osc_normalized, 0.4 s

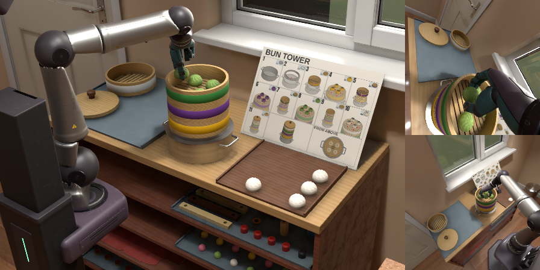R 461 -63 276, 6 -7 -100, 71 71 0, 35, tips 15 20 124, 23 70 125, 7 71 125, -10 42 59, -22 40 53. Base. Camera -808 -1115 1045, 68 52 -52, 59 -81 -5

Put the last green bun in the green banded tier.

[-0.010, 0.021, -0.222, 0.000, 0.000, 0.000, 0.57, 0.000, 0.000, 0.000, 0.000, 0.000, 0.000, 0.000, 0.000, 0.000, 0.000, 0.000, 0.000, 0.000, 0.000, 0.000, 0.000, 0.000, 0.000]
